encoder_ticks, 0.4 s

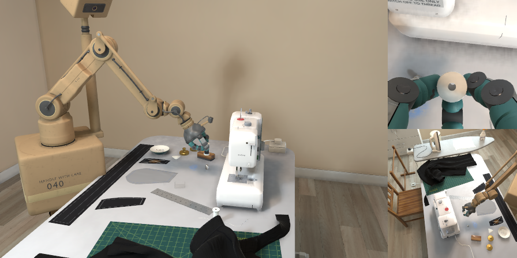R joints -56 46 142 0 56 121, 416 572 149, 32 46 -83, 47 -83 -28, 13, tips 0 -20 119, 18 10 121, -9 5 115. Torso joints 93. Camera 1688 -200 732, -83 47 -32, 49 87 -1
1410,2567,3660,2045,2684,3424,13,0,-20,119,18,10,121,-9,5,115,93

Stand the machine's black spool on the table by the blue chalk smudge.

1411,2689,3768,2051,2688,3413,0,0,-16,115,8,5,114,-9,5,115,93
